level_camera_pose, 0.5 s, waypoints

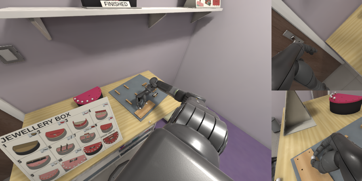R 46 582 415, -5 70 -71, -100 0 7, 1, tips 15 35 124, 16 58 125, 7 44 67, -10 41 60, -21 40 54. L -736 347 83, 1 100 -1, 35 -1 -94, 96, tips 15 13 123, 23 -104 125, 6 -106 126, -10 -40 66, -21 -39 59. Base. Head -47 43. Camera 628, 1 70 72, 100 -2 0
R512646354495570429400500507001t500500500i500500500m500500500r500500500l500500500 L316587271501600499535499406096t500500500i500500500m500500500r500500500l500500500 B500500500 E500500

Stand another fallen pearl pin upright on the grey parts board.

R511647354502569428401510507000t500504499i500497499m500500499 L316587271500600498534498406096i500498500
